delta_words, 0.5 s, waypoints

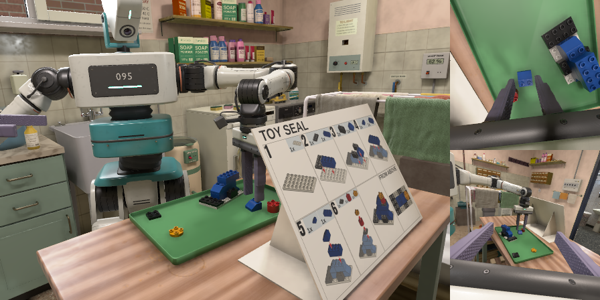R -443 101 667, 99 7 13, 13 0 -99, 128. L 63 310 738, 0 100 0, -47 0 88, 41. Base. Camera 358, -1 25 97, 100 4 0

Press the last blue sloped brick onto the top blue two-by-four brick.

R right 0 L left 1 down 23 tipaway 0 B500500500
